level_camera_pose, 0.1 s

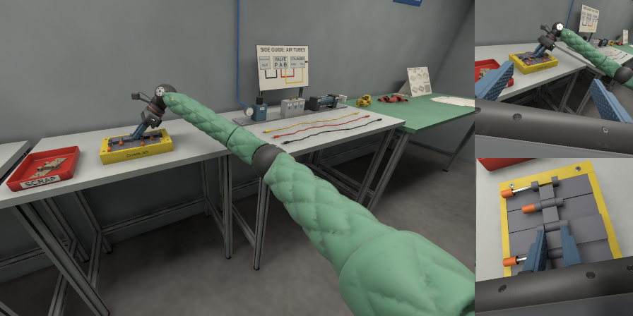R -418 316 732, -63 72 -29, -45 -3 89, 20. L -499 127 219, 30 7 95, 95 1 -30, 110. Base. Camera 1231, 0 50 87, 100 -1 0
R396579433437572471455497589020 L375532305530507595595501470110 B500500500

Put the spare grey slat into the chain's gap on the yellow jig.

R396580433437572469455499589000
